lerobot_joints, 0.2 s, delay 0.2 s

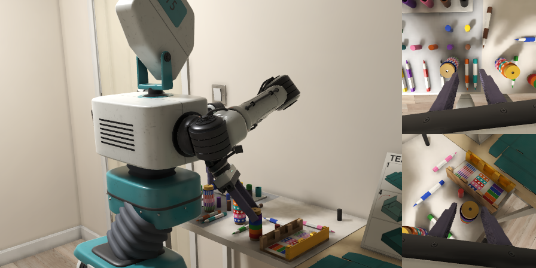R joints 107 0 -122 123 -95 90 -4, 332 -129 85, 33 -49 -81, -83 -56 1, 56. L joints 96 33 -98 113 -87 83 -93, 393 101 126, 0 0 -100, 13 -99 0, 48. Torso joints 318. Base. Camera -676 -1018 618, 65 73 -20, 74 -67 -4
{"right_j1.pos": 106.5, "right_j2.pos": -0.2, "right_j3.pos": -122.3, "right_j4.pos": 123.2, "right_j5.pos": -95.3, "right_j6.pos": 90.3, "right_j7.pos": -3.9, "right_grip.pos": 44, "left_j1.pos": 96.0, "left_j2.pos": 32.6, "left_j3.pos": -98.3, "left_j4.pos": 112.9, "left_j5.pos": -87.1, "left_j6.pos": 83.3, "left_j7.pos": -92.8, "left_grip.pos": 38, "t1.pos": 318.2, "forward.pos": 0.0, "left.pos": 0.0, "turn_left.pos": 0.0}

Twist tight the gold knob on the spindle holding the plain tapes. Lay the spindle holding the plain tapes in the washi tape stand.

{"right_j1.pos": 102.7, "right_j2.pos": -1.2, "right_j3.pos": -126.0, "right_j4.pos": 121.4, "right_j5.pos": -99.6, "right_j6.pos": 88.1, "right_j7.pos": -2.4, "right_grip.pos": 44, "left_j1.pos": 96.0, "left_j2.pos": 32.6, "left_j3.pos": -98.3, "left_j4.pos": 112.9, "left_j5.pos": -87.1, "left_j6.pos": 83.3, "left_j7.pos": -92.8, "left_grip.pos": 38, "t1.pos": 318.2, "forward.pos": 0.0, "left.pos": 0.0, "turn_left.pos": 0.0}
